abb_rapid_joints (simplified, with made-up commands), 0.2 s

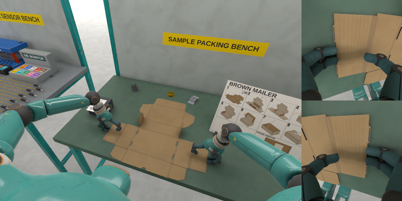R joints 72 63 -79 82 -76 57 -63, 502 -253 11, 0 33 -95, -2 -95 -33, 51, tips 0 -33 129, 12 34 130, -12 35 130. L joints 60 58 -59 82 -88 67 -60, 506 239 11, 1 -33 -94, -1 -94 33, 50, tips 0 33 130, 12 -35 131, -12 -35 130. Torso joints 473. Base. Camera 14 -173 752, 71 26 -65, 34 -94 -1
T_ROB_R: MoveAbsJ [71.6,63.3,-79.4,82.5,-75.7,57.3,-62.5], v10, fine, tool0;
T_ROB_R: g_MoveTo 50.7;
T_ROB_R: Set_thumb [0.0,-33.3,129.2];
T_ROB_R: Set_index [11.5,34.4,130.3];
T_ROB_R: Set_middle [-11.5,34.6,130.4];
T_ROB_L: MoveAbsJ [60.5,58.5,-59.4,82.3,-88.2,67.4,-60.3], v10, fine, tool0;
T_ROB_L: g_MoveTo 50.5;
T_ROB_L: Set_thumb [0.0,32.8,130.0];
T_ROB_L: Set_index [11.5,-34.7,130.5];
T_ROB_L: Set_middle [-11.5,-34.8,130.3];
Set_torso [473.4];
Set_base [0.0,0.0,0.0];

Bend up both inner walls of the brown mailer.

T_ROB_R: MoveAbsJ [72.8,64.3,-78.7,84.8,-75.2,58.0,-60.9], v80, fine, tool0;
T_ROB_R: g_MoveTo 37.8;
T_ROB_R: Set_thumb [0.0,-33.3,129.1];
T_ROB_R: Set_index [11.5,30.8,131.1];
T_ROB_R: Set_middle [-11.5,30.4,131.2];
T_ROB_L: MoveAbsJ [61.4,59.1,-58.8,84.4,-87.2,68.0,-58.9], v80, fine, tool0;
T_ROB_L: g_MoveTo 37.7;
T_ROB_L: Set_thumb [0.0,33.1,130.2];
T_ROB_L: Set_index [11.5,-30.7,131.2];
T_ROB_L: Set_middle [-11.5,-30.8,131.9];
